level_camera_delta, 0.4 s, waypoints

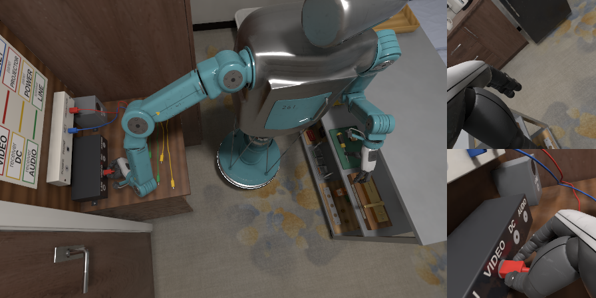R -439 950 245, -83 54 -13, -13 5 99, 6, tips 14 32 123, 15 60 125, 7 45 63. L 568 867 254, -2 100 5, -21 -6 98, 96, tips 15 12 123, 21 -106 124, 4 -106 125. Base. Camera 994, 4 94 35, 100 -5 0

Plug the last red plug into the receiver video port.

R495500499502499501494t505533485i507464481m500500500 L499499500500500500500 B500500500
